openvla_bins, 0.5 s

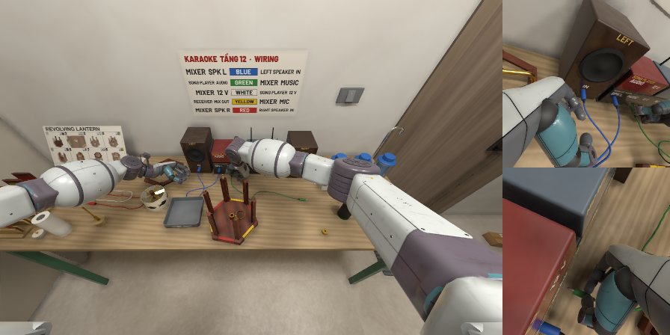R -111 48 943, -63 40 66, 76 45 46, 0, tips 24 43 134, 27 68 136, 9 55 79. L -330 56 871, 81 53 24, -1 42 -91, 15, tips 24 -33 133, 26 -83 135, 9 -55 93. Base. Head 0 45. Camera 743, 0 -71 -71

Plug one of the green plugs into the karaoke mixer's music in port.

128 127 129 128 128 128 0 128 128 128 128 128 128 128 128 128 128 128 128 128 128 128 32 128 128 128 128 128 128 128 128 128 128 128 128 128 128
